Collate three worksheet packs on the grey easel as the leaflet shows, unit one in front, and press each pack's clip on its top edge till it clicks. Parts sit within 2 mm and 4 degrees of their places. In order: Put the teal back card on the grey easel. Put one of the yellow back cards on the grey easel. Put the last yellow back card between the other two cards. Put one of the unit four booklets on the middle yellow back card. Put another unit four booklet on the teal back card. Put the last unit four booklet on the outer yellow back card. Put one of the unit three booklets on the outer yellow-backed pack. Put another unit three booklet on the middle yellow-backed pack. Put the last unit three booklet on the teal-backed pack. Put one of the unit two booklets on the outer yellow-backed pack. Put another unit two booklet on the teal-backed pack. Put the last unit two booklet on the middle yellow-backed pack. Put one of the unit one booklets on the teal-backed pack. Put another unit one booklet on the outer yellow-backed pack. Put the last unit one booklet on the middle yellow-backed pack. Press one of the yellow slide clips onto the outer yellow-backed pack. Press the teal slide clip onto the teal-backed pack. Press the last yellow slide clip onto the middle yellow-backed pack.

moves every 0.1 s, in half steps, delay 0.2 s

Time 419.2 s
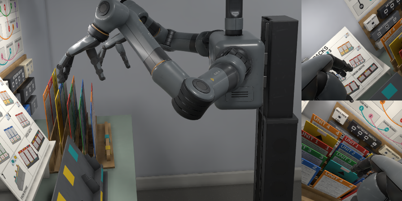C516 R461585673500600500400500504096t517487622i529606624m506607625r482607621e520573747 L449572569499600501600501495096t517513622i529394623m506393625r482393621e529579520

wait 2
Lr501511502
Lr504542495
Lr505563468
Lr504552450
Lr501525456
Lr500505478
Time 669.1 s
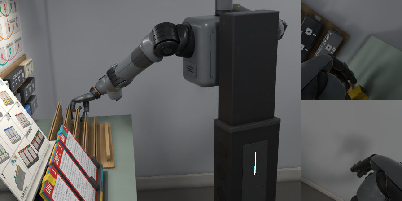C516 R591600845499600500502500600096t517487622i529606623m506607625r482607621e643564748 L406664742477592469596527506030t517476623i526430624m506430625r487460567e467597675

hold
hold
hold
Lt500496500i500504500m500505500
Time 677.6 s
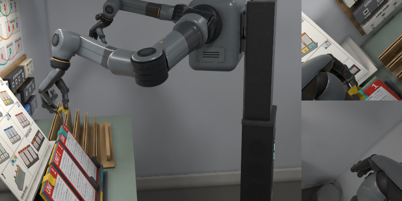C516 R429582786500600499426500567096t517487622i529606623m506607625r482607621e536546763 L425602586533594495594468508013t516468623i525439624m506439624r486457556e502560533

hold
hold
hold
hold
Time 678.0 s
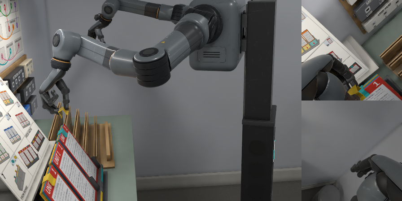C516 R429582787500600499425500567096t517487622i529606623m506607625r482607621e536546763 L425602587533594495594468508013t516468623i525439624m506439624r486457556e502560533

L499500492
L500498484
L497490470
L495480454
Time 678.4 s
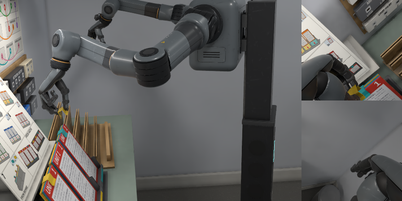C516 R429582786500600499426500567096t517487622i529606623m506607625r482607621e536546763 L424602585533594495594468508013t516468623i525439624m506439624r486457556e503559532

L492470438
L492466424
L492474410
L490486398
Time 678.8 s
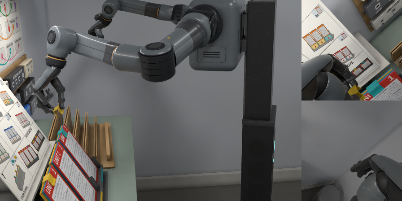C516 R429582786500600499425500567096t517487622i529606623m506607625r482607621e536546763 L423596572533594495594468508013t516468623i525439624m506439624r486457556e508554528

L491508402
L496528412
L503550427
L508562444
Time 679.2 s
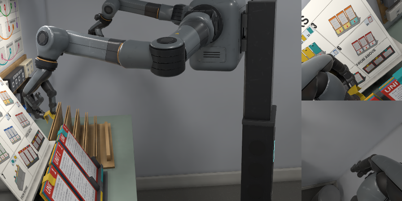C516 R429582786500600499425500567096t517487622i529606623m506607625r482607621e536546763 L421597551533594495594468508013t516468623i525439624m506439624r486457556e514552525

L511560464
L511550478
L508534489
L505522493
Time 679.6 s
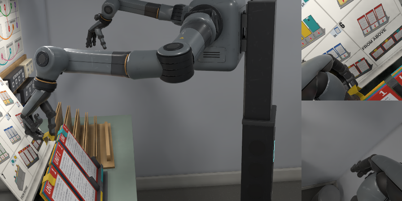C516 R429582786500600499425500567096t517487622i529606623m506607625r482607621e536546763 L423610541533594495594468508013t516468623i525439624m506439624r486457556e519556524

L502510498
hold
hold
hold
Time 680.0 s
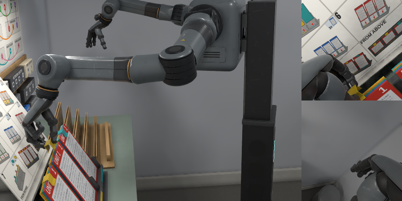C516 R429582786500600499425500567096t517487622i529606623m506607625r482607621e536546763 L424613541533594495594468508013t516468623i525439624m506439624r486457556e519557524

hold
hold
L500498500
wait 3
L504508497
L508518497
L512524498
L514526502
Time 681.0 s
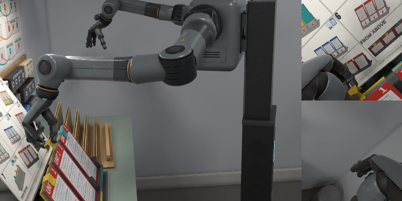C516 R429582786500600499425500567096t517487622i529606623m506607625r482607621e536546763 L424614540533594495594468508013t516468623i525439624m506439624r486457556e520558524

L512522502
L510516502
L506508501
L502502500
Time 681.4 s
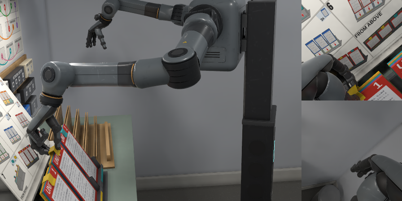C516 R429582786500600499425500567096t517487622i529606623m506607625r482607621e536546763 L427619540533594495594468508013t516468623i525439624m506439624r486457556e522559524

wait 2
L502500500
L502502498
L504508499
L508512501
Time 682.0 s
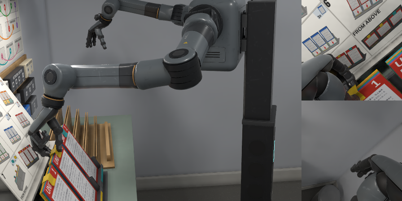C516 R429582786500600499425500567096t517487622i529606623m506607625r482607621e536546763 L427620541533594495594468508013t516468623i525439624m506439624r486457556e523560524

L510516500
L512522500
L514526500
L516528500
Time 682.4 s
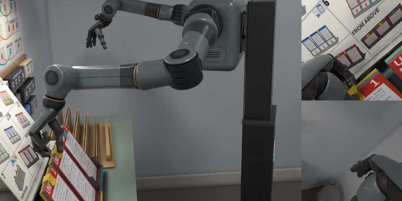C516 R429582787500600499426500567096t517487622i529606623m506607625r482607621e536546763 L427620541532595494595469508013t516468623i525439624m506439624r486457556e523560524

L516528500t505469486m500517492
hold
L510522498
L508514499
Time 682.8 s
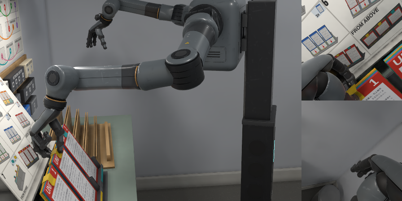C516 R429582787500600499426500567096t517487622i529606623m506607625r482607621e536546763 L428621541531595494595469508013t516467622i525438624m506438624r486457556e524560524

L506510499
L504508497
L504506497
hold
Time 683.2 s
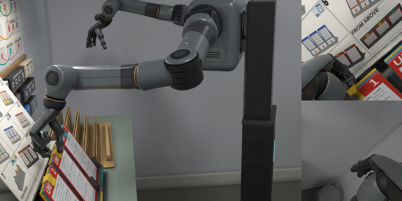C516 R429582787500600499425501567096t517487622i529606623m506607625r482607621e536547763 L428621541532594495594468508013t516468622i525438624m506438624r486457556e523560524

hold
L500500498
hold
hold
hold
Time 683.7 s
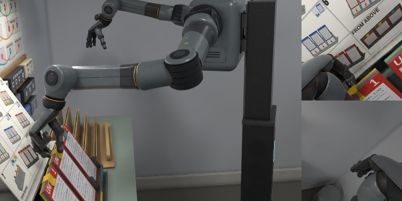C516 R429582787500600499425500567096t517487622i529606623m506607625r482607621e536546763 L428620541533594495594468508013t516468622i525438624m506438624r486457556e523560524

L500500500
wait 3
Lt503477491i499512496m500513494
Lt501493498i500503499m500504499
Lt500501500i500499500m500499500
Lt500501500i500499500m500499500
Lt500501500i500498500m500498500
Lt500501500i500498500m500498500
Lt500506500i501493500m500493500r500501502
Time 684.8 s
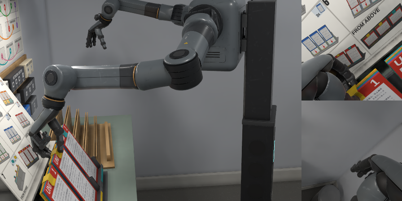C516 R429582786500600499425500567096t517487622i529606623m506607625r482607621e536546763 L428620541533594495594468508018t516470623i525436624m506436625r486457556e523560524

Lt501513500i501488500m500488499r500502506
Lt501517501i502484501m500484500r500503506
Lt501518501i502482501m500483500r500502506
Lt500513500m500487500r500501505
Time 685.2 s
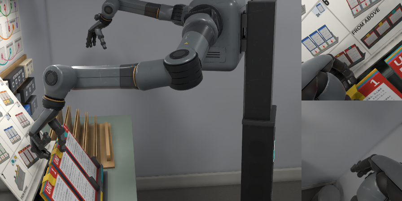C516 R429582786500600499425500567096t517487622i529606623m506607625r482607621e536546763 L428620541533594495594468508041t517482623i526424625m506425624r487459561e523560524

hold
Lt500503500
hold
Lr500500501
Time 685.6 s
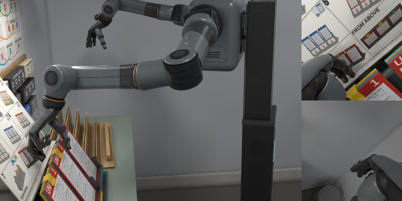C516 R429582786500600499425500567096t517487622i529606623m506607625r482607621e536546763 L428620541533594495594468508066t517494623i527412625m506412624r487460566e523560524

L500496498
L496492499
L491484497
L486474498
L479460497
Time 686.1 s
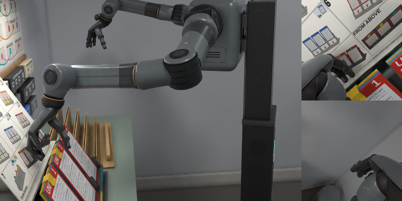C516 R429582786500600499425500567096t517487622i529606623m506607625r482607621e536546763 L427619540533594495594468508067t517495624i527412625m506412624r487460567e522559524

L477448497500500502500
L486434498499500506500
L500424500500500510500
L515426504500500512500
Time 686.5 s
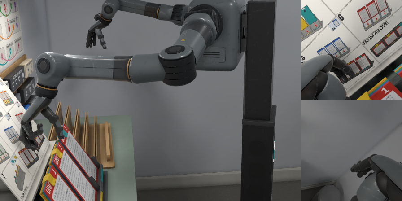C516 R429582786500600499426500567096t517487622i529606623m506607625r482607621e536546763 L422607540531595495595470508066t517495624i527412625m506412624r487460567e519556524

L521434503498500512500
L519448503498500510500
L512460502499500506500
L506474501501500504500
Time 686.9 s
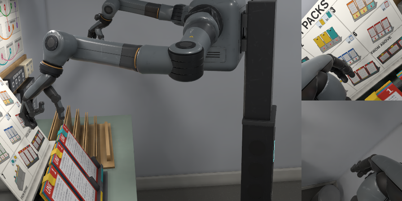C516 R429582786500600499425500567096t517487622i529606623m506607625r482607621e536546763 L426593540521597494597479509067t517495624i527412625m506412624r487460567e526554522

L502486502
L502492500
hold
hold
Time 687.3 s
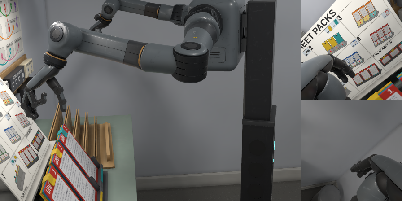C516 R429582786500600499425500567096t517487622i529606623m506607625r482607621e536546763 L427589540519598494598481509067t517495624i527412625m506412624r487460567e527555522

hold
hold
hold
hold
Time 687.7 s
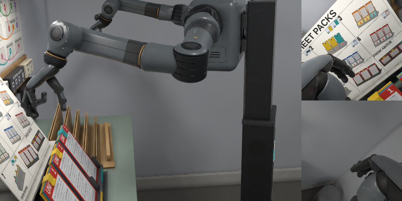C516 R429582786500600499425500567096t517487622i529606623m506607625r482607621e536546763 L427589540520598494598481509067t517495624i527412625m506412624r487460567e527555522

hold
hold
hold
hold
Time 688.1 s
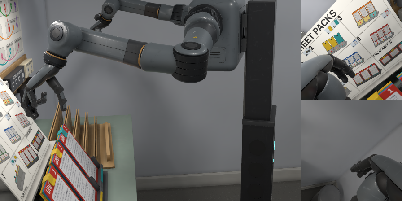C516 R429582786500600499425500567096t517487622i529606623m506607625r482607621e536546763 L427589540520598494598481509067t517495624i527412625m506412624r487460567e527555522

done
